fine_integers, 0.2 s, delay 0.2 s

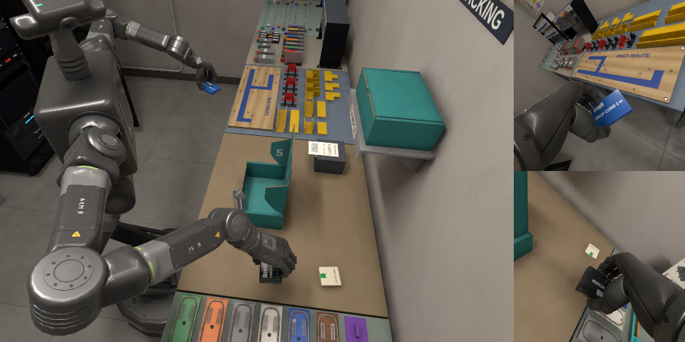R 356 -458 982, 0 0 -100, 95 -32 0, 53, tips 16 12 124, 21 80 126, 4 80 125, -12 79 122, -28 76 109. L 373 413 1003, 0 0 -100, -89 -47 0, 49, tips 14 -15 124, 21 -79 125, 4 -79 125, -12 -78 122, -27 -76 109. Base. Camera 182 -807 1733, 23 65 -72, 95 -32 2
35635,-45784,98244,-25537,-18247,-7,5293,1555,1173,12436,2133,7972,12551,410,7961,12541,-1218,7936,12197,-2764,7565,10896,37315,41281,100316,-26881,16240,-8,4933,1427,-1488,12417,2073,-7949,12507,419,-7894,12503,-1199,-7818,12186,-2715,-7582,10920,0,0,0

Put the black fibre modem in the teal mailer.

35495,-45806,98319,-25543,-18251,-21,3837,1503,3061,12156,2102,7022,12460,460,7297,12428,-1182,7618,12166,-2768,7548,10897,37174,41270,100380,-26884,16239,1,3432,1489,-3231,12126,2100,-6897,12446,438,-7377,12402,-1224,-7535,12175,-2719,-7565,10921,-1284,405,-1946
